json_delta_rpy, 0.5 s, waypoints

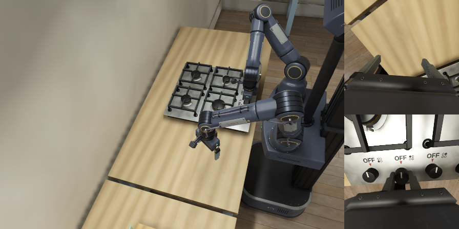R 283 -64 896, 1 0 -100, 1 -100 0, 34. L 400 359 1022, 0 0 -100, 83 -56 0, 110. Base. Camera 220 990 2180, 28 -54 -80, -94 -32 -12

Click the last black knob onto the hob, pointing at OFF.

{"right": {"position": {"x": -1.0, "y": 0.4, "z": -24.6}, "grip": 0.18}, "left": {"position": {"x": -0.5, "y": 0.0, "z": 0.2}}, "base": {"forward": 0.0, "left": -0.1, "turn_left": 0.0}}
